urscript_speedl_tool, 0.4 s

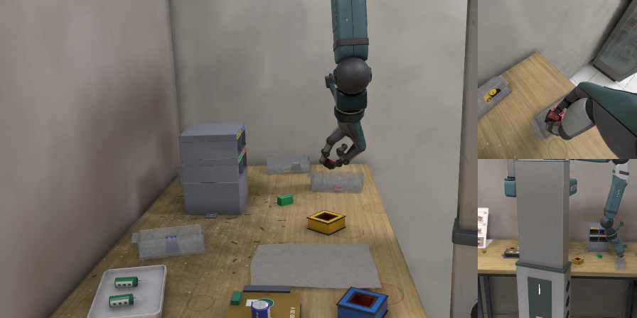R 199 316 1187, -60 74 30, 80 55 23, 6, tips 15 32 124, 15 62 125, 6 44 63. Base. Camera 386, -1 24 97, 100 6 0

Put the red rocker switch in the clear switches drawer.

speedl(in_tool([0.004, 0.005, 0.000, 0.00, 0.02, 0.03]), a=5)
rq_move(255)
set_thumb([0.000, 0.000, 0.000])
set_index([0.000, 0.000, 0.000])
set_middle([0.000, 0.000, 0.000])
set_base([0.000, 0.000, 0.000])
